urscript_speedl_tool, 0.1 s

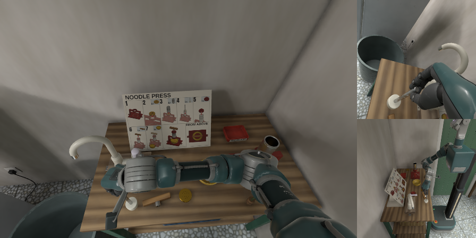R -192 558 173, -1 100 0, -94 -1 35, 2, tips 14 37 124, 24 55 126, 6 52 124, -10 41 57, -22 41 52. Base. Camera 1543, 0 75 66, 100 0 0

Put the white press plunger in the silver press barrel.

speedl(in_tool([-0.153, -0.134, -0.100, 0.00, 0.00, 0.00]), a=5)
rq_move(255)
set_thumb([0.000, 0.010, -0.010])
set_index([0.000, 0.000, 0.000])
set_middle([0.000, 0.000, 0.000])
set_ring([-0.009, 0.008, -0.005])
set_little([0.000, 0.000, 0.000])
set_base([0.000, 0.000, 0.00])
